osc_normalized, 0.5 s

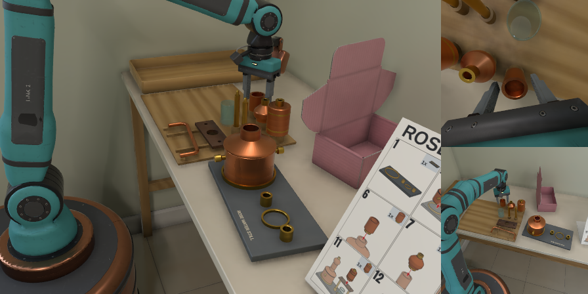R 687 48 64, 0 -1 -100, -61 79 0, 63. Camera 324 -1004 531, 21 84 -49, 97 -23 2

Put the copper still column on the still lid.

[-0.003, 0.000, 0.073, -0.001, 0.004, 0.000, 0.40]
